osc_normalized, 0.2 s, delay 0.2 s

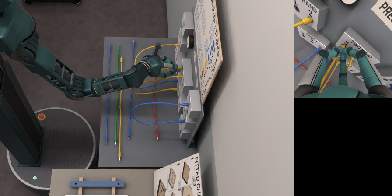R 656 85 1029, 88 19 -43, 22 -97 3, 0, tips 0 -9 153, 2 1 149, -8 5 153. Base. Camera 426 -769 2428, 7 45 -89, 100 -3 6

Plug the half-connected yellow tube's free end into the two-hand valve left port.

[-0.046, 0.002, -0.005, 0.000, 0.000, 0.000, 0.64, 0.000, 0.008, -0.007, -0.008, -0.006, -0.012, 0.010, -0.005, -0.014, 0.000, 0.000, 0.000]
